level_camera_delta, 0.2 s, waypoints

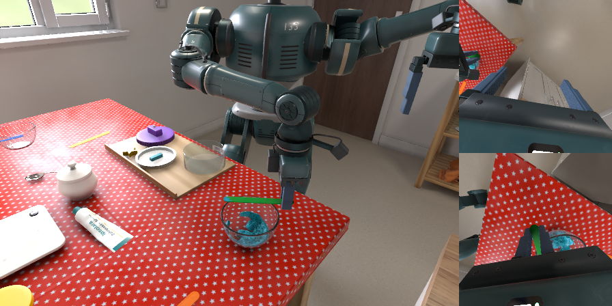R 121 380 464, 1 100 -1, -7 -1 -100, 16. L 375 175 461, 0 100 0, 97 0 -25, 110. Base. Camera 1196, 0 50 87, 100 0 0

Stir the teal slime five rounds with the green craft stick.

R500496500500501500484 L500501500 B500500500
